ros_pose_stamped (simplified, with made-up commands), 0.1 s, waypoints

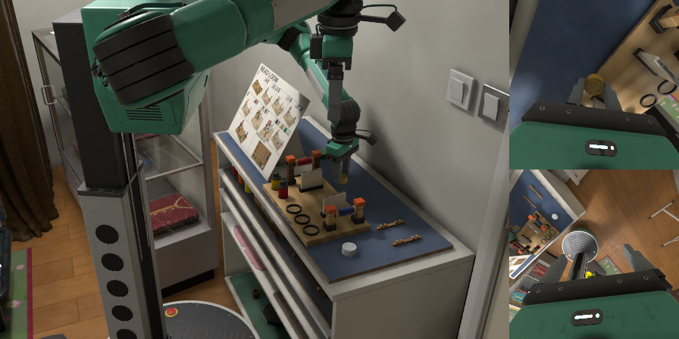R 467 -306 559, 0 0 -100, 0 -100 0, 110. L 504 242 93, 1 0 -100, -55 -83 -1, 36. Base. Camera 460 -1191 911, -13 86 -49, 99 14 -2
right_pose: {position: {x: 0.4673, y: -0.3057, z: 0.5586}, orientation: {x: 1.000, y: 0.000, z: -0.001, w: 0.000}}
right_gripper: {position: 0.1100}
left_pose: {position: {x: 0.5044, y: 0.2418, z: 0.0934}, orientation: {x: -0.957, y: 0.289, z: -0.007, w: 0.001}}
left_gripper: {position: 0.0358}
base: {forward: 0.0000, left: 0.0000, turn_left: 0.000}

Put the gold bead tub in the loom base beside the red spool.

right_pose: {position: {x: 0.4674, y: -0.3053, z: 0.5588}, orientation: {x: 1.000, y: 0.000, z: 0.000, w: 0.000}}
left_pose: {position: {x: 0.4317, y: 0.1810, z: 0.1029}, orientation: {x: -0.914, y: 0.405, z: -0.004, w: -0.001}}
left_gripper: {position: 0.0324}
